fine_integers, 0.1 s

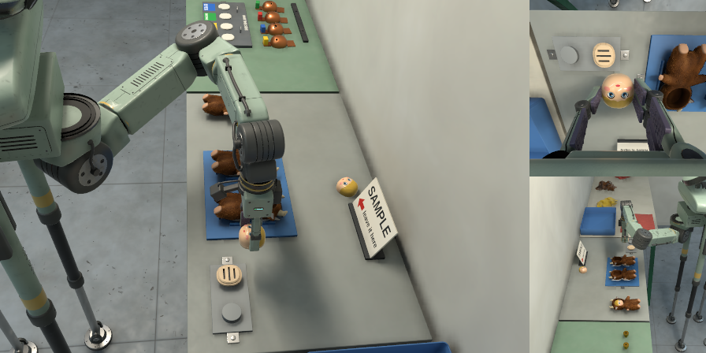R 555 -159 126, 1 -1 -100, 13 99 -1, 50. Base. Camera 368 -729 899, 23 66 -71, 97 -24 8
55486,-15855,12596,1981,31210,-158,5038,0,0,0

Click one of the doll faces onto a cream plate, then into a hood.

58625,-10332,13296,1977,31126,-17,4121,-14,-7,0
